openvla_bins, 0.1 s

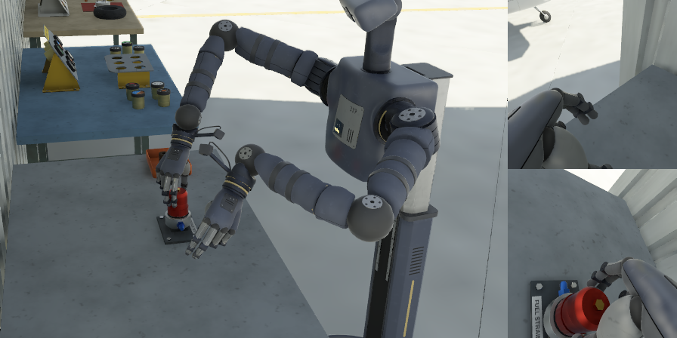R -211 75 1861, -4 91 42, -33 38 -86, 63, tips 15 8 124, 24 85 125, 7 85 125, -10 40 66, -21 39 59. L -128 163 1492, -52 76 38, 7 -41 91, 61, tips 15 -9 124, 24 -85 125, 7 -85 125, -10 -41 66, -21 -39 60. Base. Camera 962, 4 -91 -42

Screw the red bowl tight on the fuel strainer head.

128 128 128 129 114 121 167 128 128 128 128 128 128 128 128 128 128 128 128 128 128 128 128 128 128 128 128 128 162 128 128 128 128 128 128 128 128 128 128 128 128 128 128 128 128 128 128
